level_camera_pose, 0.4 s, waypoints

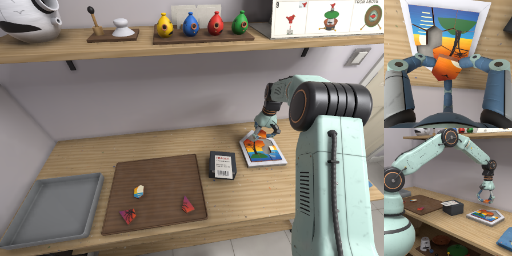R 348 608 556, 4 100 -1, -94 4 34, 48, tips 0 -33 135, 27 15 133, -27 16 133. Base. Head -8 45. Camera 717, 0 71 71, 100 0 0
R587652389504600499406504534048t500500500i500500500m500500500 B500500500 E500500

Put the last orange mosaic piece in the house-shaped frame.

R603663393506600500400506500033t500503499i497498499m504497498
